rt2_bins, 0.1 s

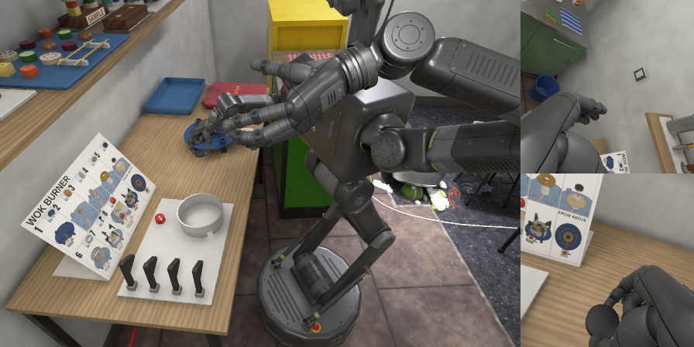R 348 -380 142, 23 28 -93, 77 -63 0, 24, tips 15 20 124, 14 72 125, 6 45 63, -10 42 56, -22 42 51. L 378 216 684, 68 -72 -16, -64 -68 37, 96, tips 15 12 123, 21 -106 124, 4 -106 125, -13 -107 122, -28 -104 102. Base. Camera 527 593 901, -30 -67 -68, -91 42 -1

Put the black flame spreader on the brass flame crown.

0 120 111 131 128 126 119 234 128 128 128 128 128 128 128 128 128 128 128 128 128 128 128 128 128 128 128 128 128 0 128 128 128 128 128 128 128 128 128 128 128 128 128 128 128 128 128 128
